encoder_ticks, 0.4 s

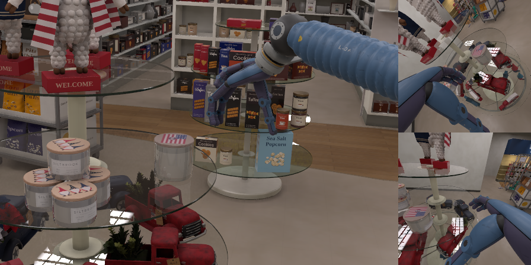R joints 118 36 -95 93 84 -52 86, 823 -9 205, 11 62 -78, 99 -13 4, 116, tips 15 -50 122, 23 135 125, 6 135 125, -11 136 120. L joints -12 127 35 103 112 -63 28, 650 409 241, -1 0 -100, -99 11 1, 116, tips 15 27 139, 23 -111 142, 6 -111 142, -11 -112 137. Torso joints 363. Camera 249 1504 588, 41 -86 -30, -90 -44 4
3395,2456,970,3106,3008,1451,3021,116,15,-50,122,23,135,125,6,135,125,-11,136,120,1909,3488,2447,3219,3324,1330,2361,116,15,27,139,23,-111,142,6,-111,142,-11,-112,137,363

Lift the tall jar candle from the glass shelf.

3301,2454,979,3143,2811,1618,3289,116,15,-50,121,23,135,125,6,135,125,-11,136,120,1846,3538,2478,3202,3340,1384,2359,116,15,27,139,23,-111,142,6,-111,142,-11,-111,137,363
